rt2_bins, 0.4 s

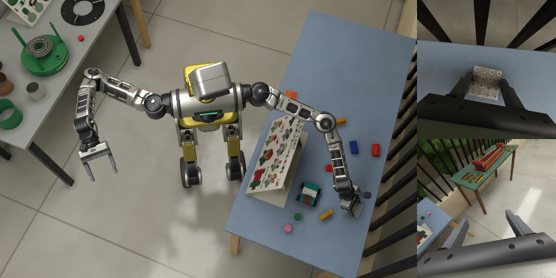R 334 -436 412, 79 22 -57, 26 -97 0, 82. L 488 627 17, 30 40 -87, 79 -61 0, 63. Base. Camera 928 -21 1914, -42 1 -91, 11 99 -4

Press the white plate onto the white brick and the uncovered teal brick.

0 128 128 128 128 128 128 64 127 127 149 128 128 124 133 128 128 128
